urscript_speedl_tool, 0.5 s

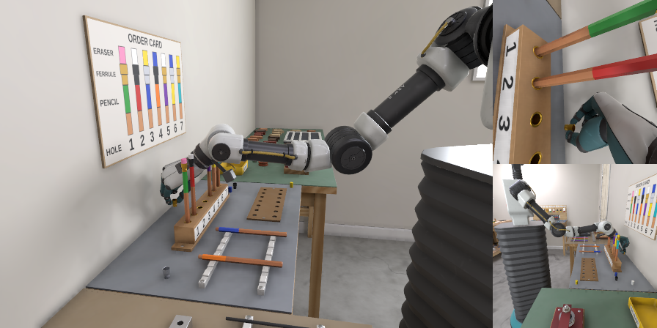R -202 322 822, -29 84 45, -84 0 -54, 4, tips 15 33 125, 16 59 126, 6 44 71, -10 41 63, -21 40 57. Base. Camera 1254, 0 26 97, 100 1 0

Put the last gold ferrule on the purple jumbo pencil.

speedl(in_tool([-0.104, -0.075, -0.163, 0.30, 0.02, 0.41]), a=5)
rq_move(254)
set_thumb([0.000, 0.000, 0.000])
set_index([0.000, 0.000, 0.000])
set_middle([0.000, 0.000, 0.000])
set_ring([0.000, 0.000, 0.000])
set_little([0.000, 0.000, 0.000])
set_base([0.000, 0.000, 0.000])
